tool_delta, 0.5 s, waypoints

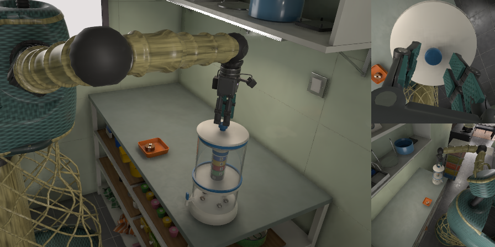R 160 485 986, 0 100 0, -31 0 -95, 51. Base. Camera 884, 3 47 88, 100 -7 0

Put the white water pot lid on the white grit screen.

R424504447500501500561
